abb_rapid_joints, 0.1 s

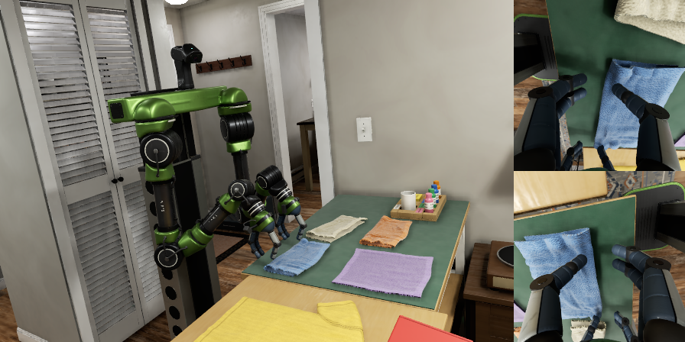R joints -30 -11 143 -22 -97 -155, 367 -103 865, 1 0 -100, -100 8 -1, 36, tips 0 -27 146, 12 26 147, -12 26 147. L joints -34 -7 139 -20 -96 -157, 378 68 864, 0 0 -100, 100 -3 0, 36, tips 0 27 146, 12 -26 147, -12 -26 147. Torso joints 516. Base. Camera 1072 -1150 1437, -54 81 -22, 84 53 -12
T_ROB_R: MoveAbsJ [-29.8,-10.7,142.8,-21.5,-96.5,-155.1], vmax, fine, tool0;
T_ROB_R: g_MoveTo 35.7;
T_ROB_R: Set_thumb [0.0,-26.7,145.6];
T_ROB_R: Set_index [11.5,26.2,146.7];
T_ROB_R: Set_middle [-11.5,26.1,146.5];
T_ROB_L: MoveAbsJ [-33.7,-7.0,139.1,-20.3,-96.1,-156.6], vmax, fine, tool0;
T_ROB_L: g_MoveTo 35.8;
T_ROB_L: Set_thumb [0.0,27.0,145.6];
T_ROB_L: Set_index [11.5,-25.9,146.8];
T_ROB_L: Set_middle [-11.5,-25.8,146.7];
Set_torso [516.0];
Set_base [0.0,0.0,0.0];

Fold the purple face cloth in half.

T_ROB_R: MoveAbsJ [-29.6,-8.6,143.9,-21.5,-99.5,-156.4], vmax, fine, tool0;
T_ROB_R: g_MoveTo 36.6;
T_ROB_R: Set_thumb [0.0,-27.1,145.4];
T_ROB_R: Set_index [11.5,25.6,146.5];
T_ROB_R: Set_middle [-11.5,25.8,146.5];
T_ROB_L: MoveAbsJ [-33.4,-5.1,140.2,-20.2,-98.8,-157.8], vmax, fine, tool0;
T_ROB_L: g_MoveTo 36.2;
T_ROB_L: Set_thumb [0.0,27.5,145.4];
T_ROB_L: Set_index [11.5,-26.6,146.5];
T_ROB_L: Set_middle [-11.5,-25.9,146.6];
